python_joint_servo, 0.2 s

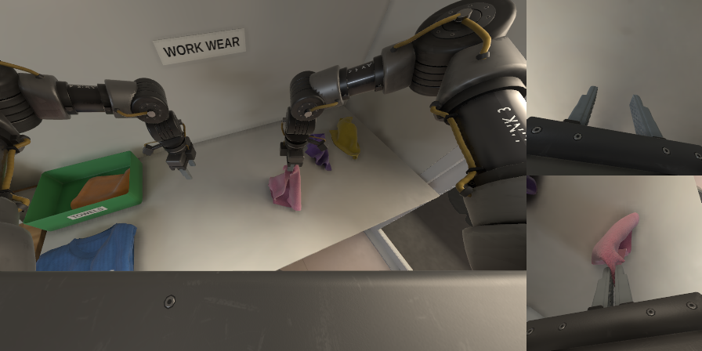R joints 104 10 -121 99 -60 9 88, 510 -100 230, 1 0 -100, -100 0 -1, 5. L joints 98 36 -115 104 -69 2 67, 509 274 211, 0 0 -100, 100 0 0, 50. Torso joints 843. Base. Head 0 56. Camera 122 0 747, 56 0 -83, 0 -100 0
right.servo_j([1.819, 0.170, -2.115, 1.735, -1.040, 0.155, 1.541])
right.gripper.move(0.005)
left.servo_j([1.711, 0.626, -2.011, 1.812, -1.196, 0.030, 1.169])
left.gripper.move(0.050)
torso.move(0.843)
base.move(0.000, 0.000, 0.000)
head.move(-0.001, 0.976)

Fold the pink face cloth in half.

right.servo_j([1.795, 0.204, -2.144, 1.739, -1.019, 0.135, 1.507])
right.gripper.move(0.004)
left.servo_j([1.709, 0.617, -2.008, 1.814, -1.198, 0.029, 1.179])
